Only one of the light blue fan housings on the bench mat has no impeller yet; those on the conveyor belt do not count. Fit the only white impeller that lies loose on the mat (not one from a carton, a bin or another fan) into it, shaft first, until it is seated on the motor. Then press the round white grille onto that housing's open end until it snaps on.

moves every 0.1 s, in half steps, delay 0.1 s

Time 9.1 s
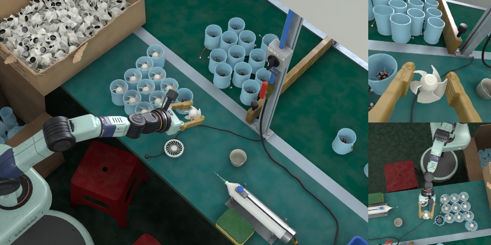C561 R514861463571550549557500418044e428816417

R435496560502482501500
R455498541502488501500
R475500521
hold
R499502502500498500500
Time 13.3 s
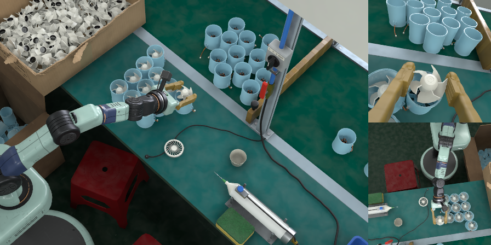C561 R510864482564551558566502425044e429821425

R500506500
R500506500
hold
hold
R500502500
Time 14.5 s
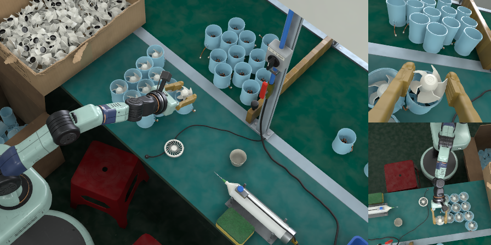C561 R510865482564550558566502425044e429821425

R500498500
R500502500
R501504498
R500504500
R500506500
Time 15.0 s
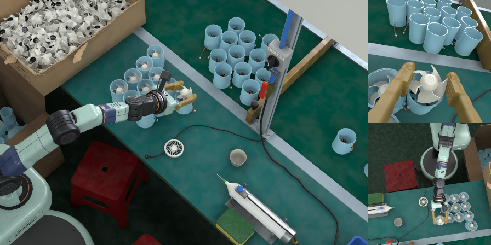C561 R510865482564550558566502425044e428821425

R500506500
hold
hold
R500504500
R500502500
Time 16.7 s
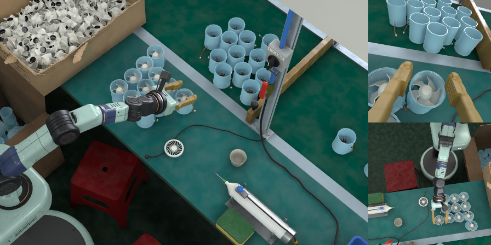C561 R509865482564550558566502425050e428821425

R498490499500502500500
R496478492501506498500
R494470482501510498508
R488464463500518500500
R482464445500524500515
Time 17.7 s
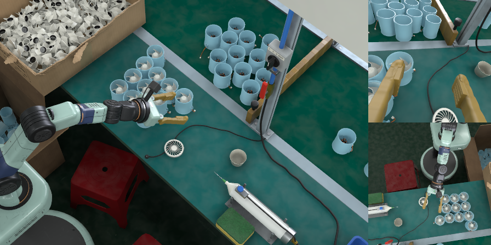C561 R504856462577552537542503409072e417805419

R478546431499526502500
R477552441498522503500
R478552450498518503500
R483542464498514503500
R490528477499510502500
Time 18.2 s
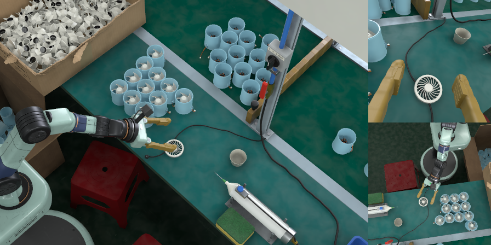C561 R497868444582554518519502402072e414803417

R494516488
hold
hold
hold
R504506501
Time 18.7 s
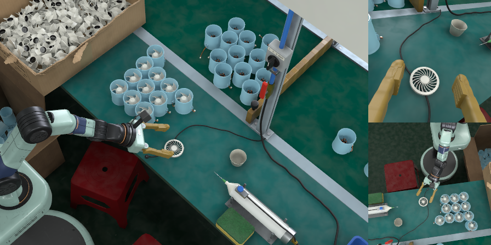C561 R496871442583554515516502401072e415803417

R508514503499498502500
R512526504500496500500
R518534504500496500500
R518534504500496500500
R513528503
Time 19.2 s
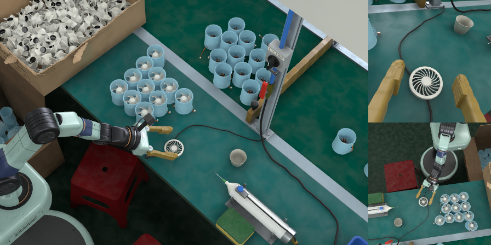C561 R500877443582555516518502402072e419807418

R508522503
R506518502
R504512501
R503508500
R500502500
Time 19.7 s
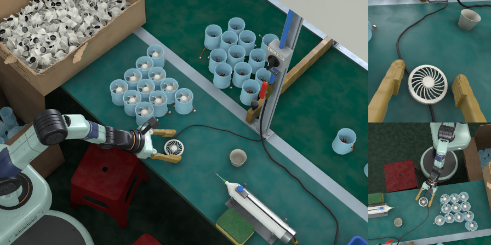C561 R502882443582555517519502402072e423811419

hold
hold
R500502500
R500502500500500500460
R500502500502500501460
R500502500502500501460
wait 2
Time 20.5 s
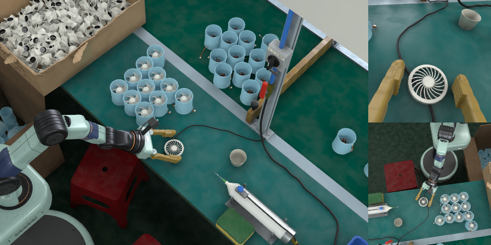C561 R502882443582554517519502402072e423811419

hold
hold
hold
R502504504500500500460
R502504504500500500490
R502502501502498501490
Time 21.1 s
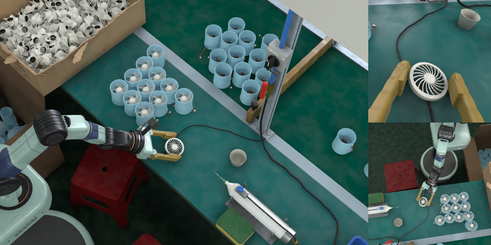C561 R502882443582554517519502402058e423811420

R502502501502498501490
hold
hold
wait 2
R504500498
R509498495500502500500
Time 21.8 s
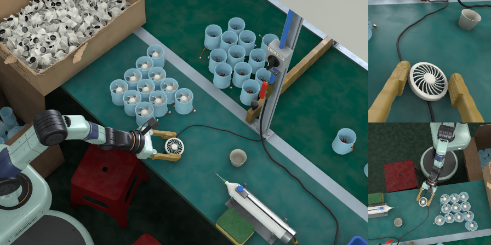C561 R502882443582555518520502402058e423811419

R516496487498506499500
R518496481500510497500
R518498481498510496500
R516502482497508498500
R511506489
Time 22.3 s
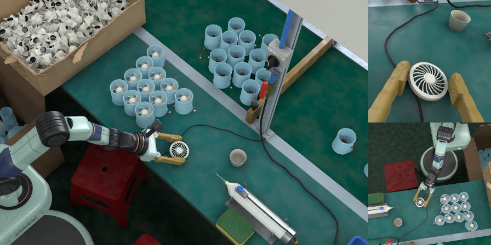C561 R506881439584553512514500401058e424812419

R508506493500502500512
hold
hold
hold
R502506501
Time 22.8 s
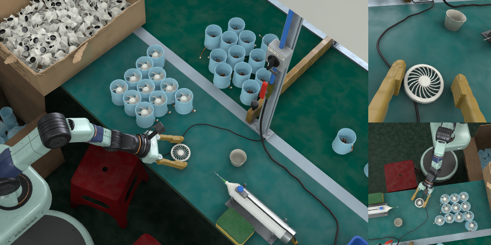C561 R507882438584553511512501401070e425813419

hold
hold
R502502501
R500496503
R502492504499508502500
R503490502499516502500
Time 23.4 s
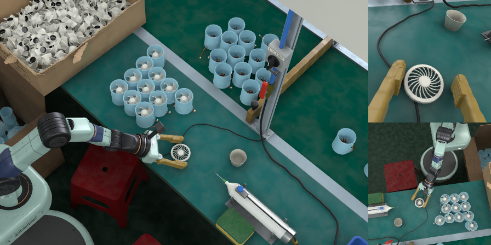C561 R507881438584553511512501401070e425813419

R502492501500526503500
R500496500502534504500
R500502500502536504500
R500504500502534504497
R500506500502526504500
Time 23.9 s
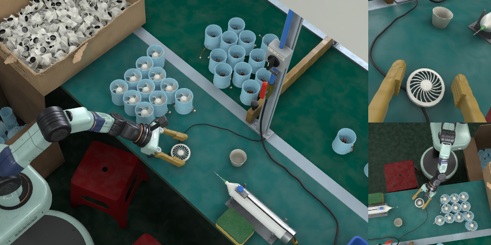C561 R507880438583555491488502401070e424815424

R497510500500516503500
R497512500502508501500
R500508500
R501504498500500500500
hold
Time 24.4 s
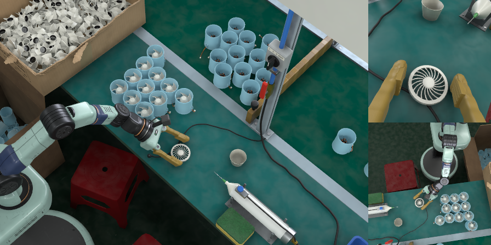C561 R507882439579557480474502403067e425819428

hold
R500504500
R500506500500500500460
R500506500500500500460
R501506498502500501460
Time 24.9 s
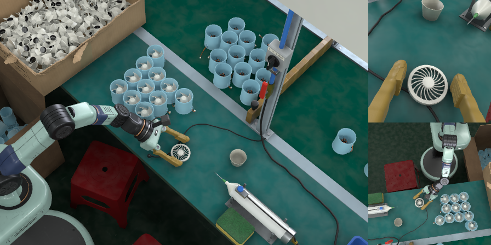C561 R507882439580557480475502403067e425819428

hold
hold
R503506505502500501460
R503506505502500501490
R503506505503500500490
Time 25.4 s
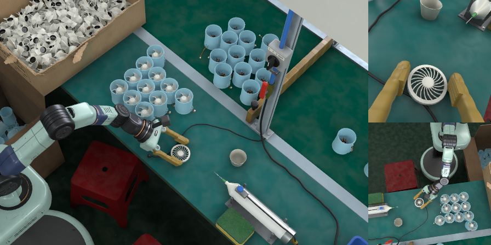C561 R507882438579557479474501403057e425819428

R503506502503500500490
hold
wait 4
R503496502
R503482502
R505458504500496500500
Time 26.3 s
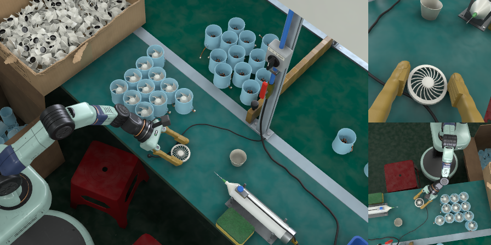C561 R507882438579557480474502403057e425819428

R504438508498492499500
R505424522498484496500
R508420542498478496500
R504436567498476496500
R496456586498476496500
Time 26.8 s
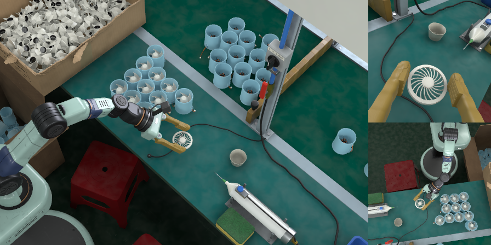C561 R508866443582556488485501401057e421812425

R492476601498476496500
R490490607498478496500
R494502597498482496500
R501508582500486497500
R510514564
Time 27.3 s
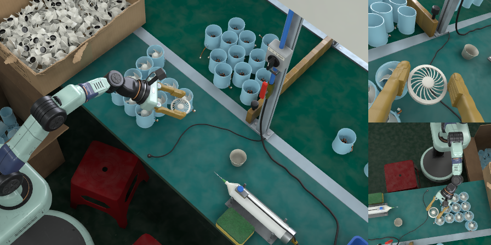C561 R506859468585553502504499400057e420817433

R516518548500496500500
R514516531500496500500
R511512519
hold
hold
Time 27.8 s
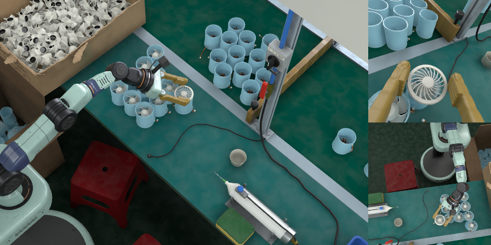C561 R509863480584553506508498400057e423832440

R500500500
hold
hold
R500504500
R500508500
R500510500
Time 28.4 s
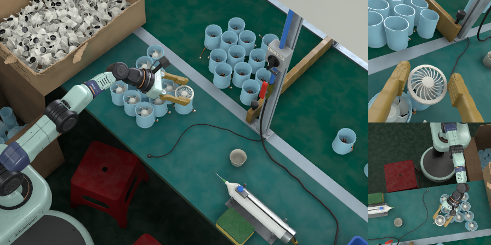C561 R509864480584553506508499400057e423833440

R500514500
R500514500
R500514500
R501520498
R501524498
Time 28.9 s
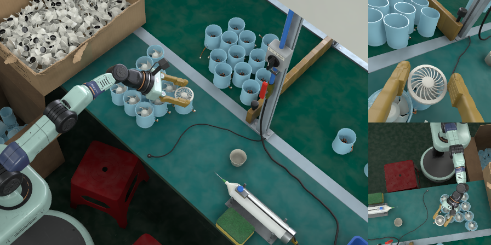C561 R509866480585552507509499400057e423834441

R501528498
R503530500
hold
hold
R503526500
R503520500
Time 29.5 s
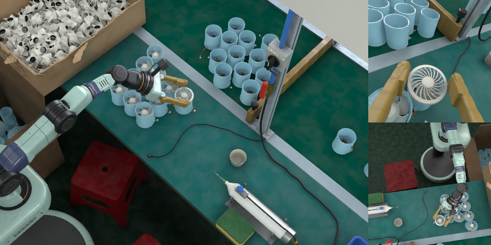C561 R509866480586551507509499400057e423834441

R503510500
R500502500
R500496500
R500492500
hold
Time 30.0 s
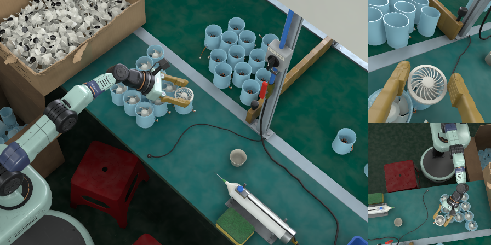C561 R509866480585553506508498400057e423833440

R501496498
hold
hold
hold
R500502500
R501504498
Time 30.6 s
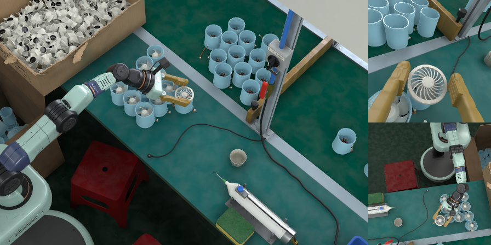C561 R509865480584553506508498400057e423833440

R501506498
R501506498
hold
hold
hold
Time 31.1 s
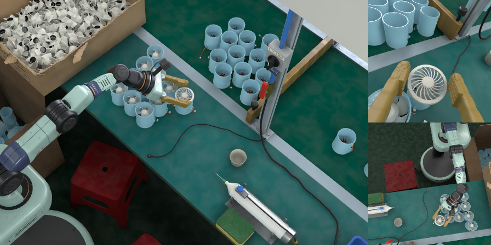C561 R509866480585553506508499400057e424833440

R500502500500500500512
hold
hold
hold
hold
hold
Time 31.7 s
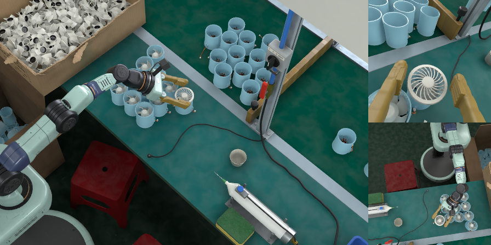C561 R509866480585553506508498400070e423833440

R498496499
R496490499
R488480499
R478466498
R465454496
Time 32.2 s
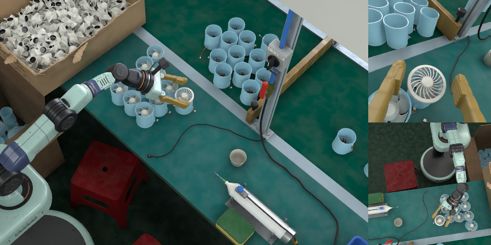C561 R508864480585553506508499400069e423830440

R454446494
R455450495
R464462497
R478478498
hold
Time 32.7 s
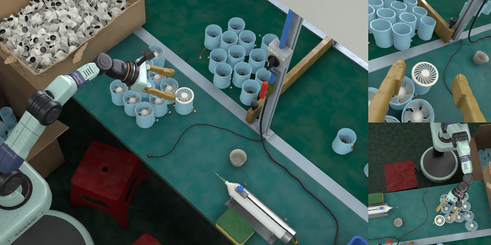C561 R498852479585553507509499400069e415816437

hold
R500500500
hold
hold
hold
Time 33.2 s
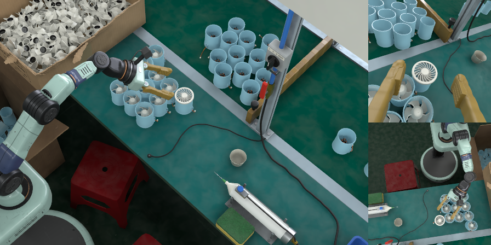C561 R497850479585553506508499400069e414815436

hold
hold
hold
hold
hold
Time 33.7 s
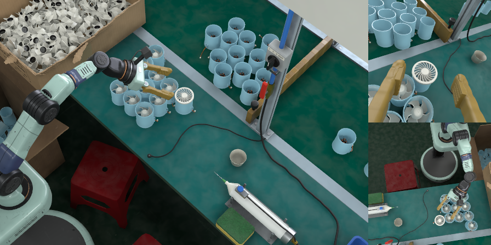C561 R497850479585553506508499400069e414815436

done
